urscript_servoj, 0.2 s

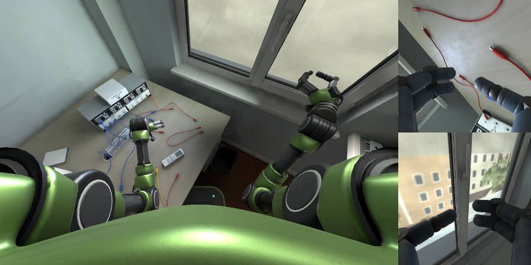R joints 36 0 140 1 -40 -90, 539 -437 1277, 99 9 14, -8 99 -10, 21, tips 0 -19 130, 12 19 131, -12 18 131. L joints 11 -3 109 -8 -84 -75, 548 258 859, 56 -41 -72, -13 82 -56, 25, tips 0 22 129, 12 -20 130, -12 -20 130. Torso joints 633. Base. Head 0 62. Camera 97 0 1620, 47 0 -88, 0 -100 0
servoj([0.6218, -0.0027, 2.4507, 0.0107, -0.7045, -1.5668]) # right
rq_move(213) # right
set_thumb([0.000, -0.019, 0.130]) # right
set_index([0.012, 0.019, 0.131]) # right
set_middle([-0.012, 0.018, 0.131]) # right
servoj([0.1997, -0.0470, 1.9072, -0.1401, -1.4688, -1.3153]) # left
rq_move(205) # left
set_thumb([0.000, 0.022, 0.129]) # left
set_index([0.012, -0.020, 0.130]) # left
set_middle([-0.012, -0.020, 0.130]) # left
set_torso([0.633])
set_base([0.000, 0.000, 0.0000])
set_head([-0.0007, 1.0811])

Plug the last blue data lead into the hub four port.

rq_move(214) # right
set_thumb([0.000, -0.019, 0.129]) # right
servoj([0.2163, -0.0351, 1.9011, -0.0624, -1.5152, -0.9847]) # left
rq_move(204) # left
set_base([0.000, 0.000, -0.0002])
set_head([-0.0024, 1.0811])
